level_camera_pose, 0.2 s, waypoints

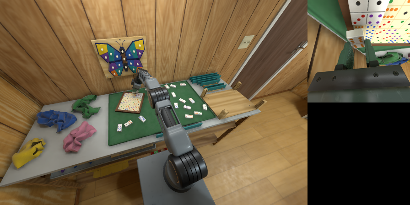R -172 602 696, -44 89 7, 2 9 -100, 27. Base. Camera 689, 0 75 67, 100 0 0
R457650424456589507502509400027 B500500500

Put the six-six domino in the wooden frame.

R453653424452587506491502400017
